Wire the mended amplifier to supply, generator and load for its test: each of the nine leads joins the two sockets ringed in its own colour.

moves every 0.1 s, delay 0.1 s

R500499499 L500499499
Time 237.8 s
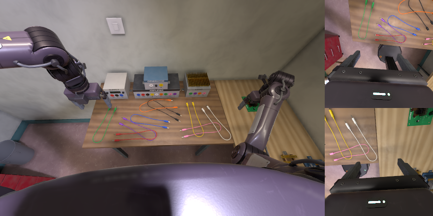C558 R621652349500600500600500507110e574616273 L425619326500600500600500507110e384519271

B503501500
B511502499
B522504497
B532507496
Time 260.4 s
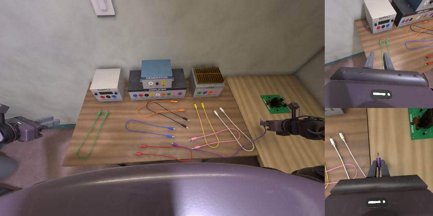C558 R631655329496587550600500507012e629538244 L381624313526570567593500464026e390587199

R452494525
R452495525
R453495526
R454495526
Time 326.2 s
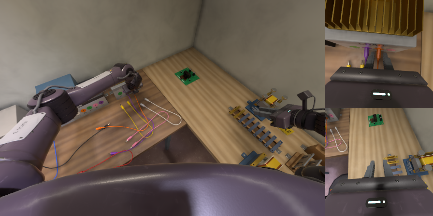C558 R606624328465570563587500549024e623523228 L446662386471586542582500557024e419579300

L499498498
L501490494
L503482489
L501476481500502500500e482493496
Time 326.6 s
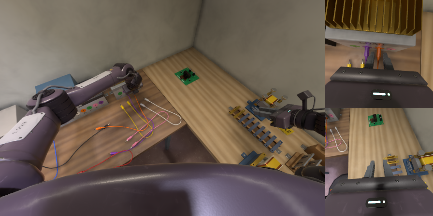C558 R606624328465570563587500549024e623523228 L446660385471586542582500557024e418579300

L496475473499505499500e474492492
L488480468498510499500
L482488467498515499490
L477495467497517499500
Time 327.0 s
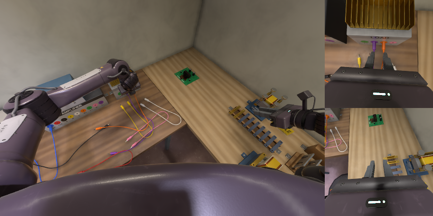C558 R605624328465569563587500549024e623523228 L445651374475586544587500549024e405576295

L476500468496517499500
L476501469497516499500
L476501469497516499500
L476501469497517499500
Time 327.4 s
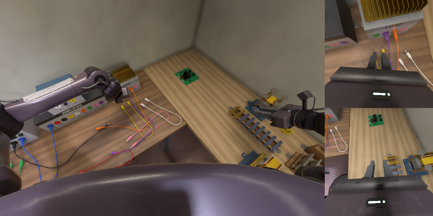C558 R606624328465570563587500549024e624523228 L435650361488589545597501526014e388572281

L476501469497517499500
L475500468497517499500
L475501468497517500500
L475501468497517500500
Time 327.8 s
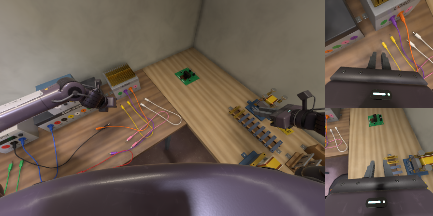C558 R606624328465569563587500549024e624523228 L425650347500591542600500500014e376566264

L475501469497516500500
L475501469497516501500
L475501468497517501500
L475501468497517501500
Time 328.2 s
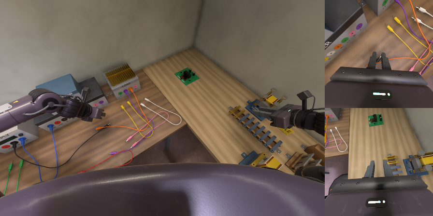C558 R606624329465570563587500549024e624523229 L414651333509593537597500475014e370559249

L475502468497517501500
L475503468497517501500
L476507469498516502500
L479514473498515502500
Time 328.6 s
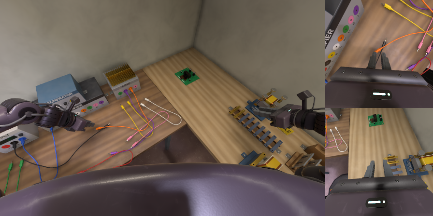C558 R606624329465570563587500549024e624523229 L404651319517594529587500450014e368552237

L483520478498514501500
L490524487498510501500
L496523494499506501500
L499513499500503501500
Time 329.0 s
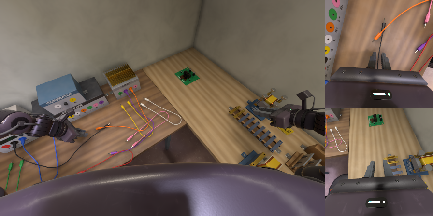C558 R606624329465570563587500549024e624523229 L397660310520595522575500434014e368551234

L500504499
hold
hold
L502506501
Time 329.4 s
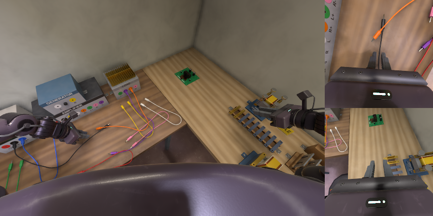C558 R606624329465570563587500549024e624523229 L397664309520596522573500432014e368553236

L504514503500501500500
L504518502
L503517501500501500500
L502513500
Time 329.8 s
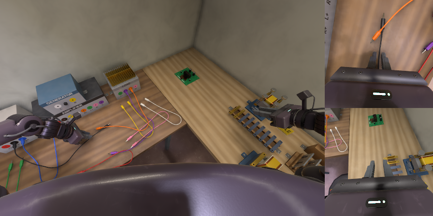C558 R606624329465570563587500549024e624523229 L398669310520596521573500431014e368556239

L500509499
L500505499
L500501499
hold
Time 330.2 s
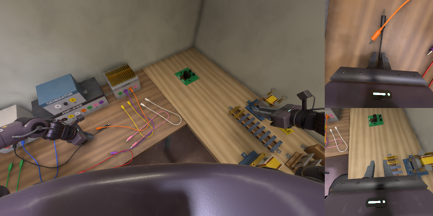C558 R606624329465570563587500549024e624523229 L398673311520596521572500431014e368558241

L500500499500500500486
hold
hold
hold
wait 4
